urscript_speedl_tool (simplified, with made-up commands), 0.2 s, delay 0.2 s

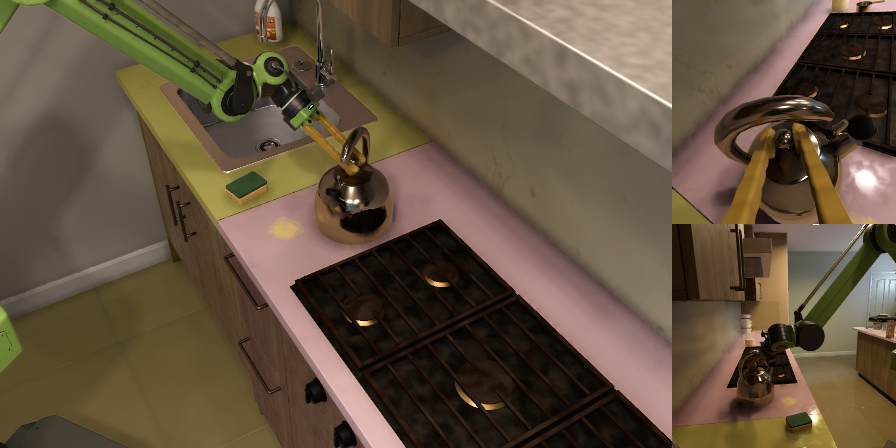R 25 910 1194, 69 64 -34, -44 0 -90, 20. Camera 1069, -1 67 74, 100 1 0

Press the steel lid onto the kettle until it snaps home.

speedl(in_tool([0.000, 0.000, 0.000, 0.00, 0.00, 0.00]), a=5)
rq_move(173)
